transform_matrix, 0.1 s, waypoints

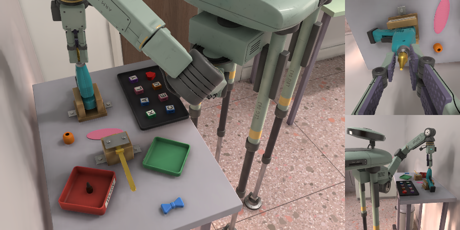R 562 -190 1217, 3 -11 -99, 60 80 -7, 21. Base. Camera 955 467 1696, -55 -47 -69, -66 75 1
matrix: -0.798 0.602 0.025 0.562 0.596 0.795 -0.110 -0.190 -0.087 -0.073 -0.994 1.217; gripper: 0.021
base: 0.000 0.000 0.000

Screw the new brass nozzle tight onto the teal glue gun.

matrix: -0.990 0.136 0.025 0.562 0.133 0.985 -0.112 -0.190 -0.040 -0.108 -0.993 1.218
